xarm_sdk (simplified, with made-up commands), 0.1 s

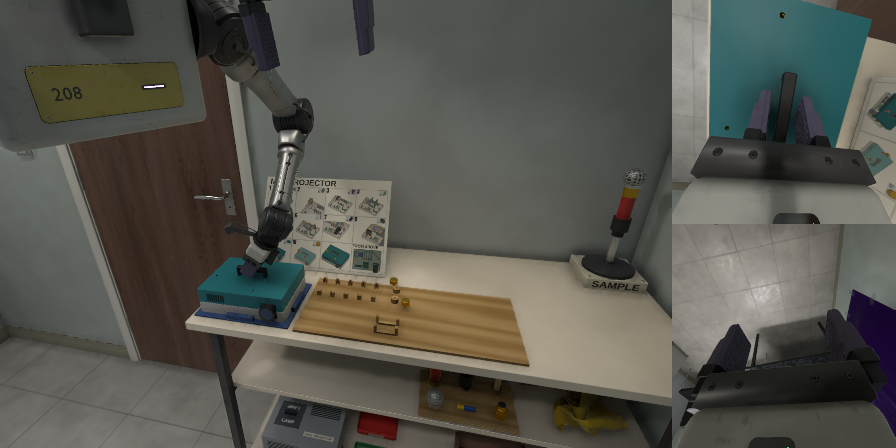R 437 51 651, 5 14 -99, 91 40 11, 94. L -49 292 108, -49 -21 -85, -39 92 0, 31. Base. Camera 702 -264 640, -56 72 -41, 80 60 -4
right.set_servo_cartesian([436.7, 50.5, 650.7, 173.9, -6.0, 114.1])
right.set_gripper_position(850)
left.set_servo_cartesian([-48.6, 292.1, 107.6, -179.9, -32.0, -156.9])
left.set_gripper_position(285)
base.move(0.0, 0.0, 0.0)

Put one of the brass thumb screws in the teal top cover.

right.set_servo_cartesian([436.7, 50.6, 650.9, 173.9, -6.0, 114.1])
left.set_servo_cartesian([-48.6, 292.1, 107.7, -180.0, -32.0, -156.9])
left.set_gripper_position(331)
base.move(-0.2, -0.1, 0.0)
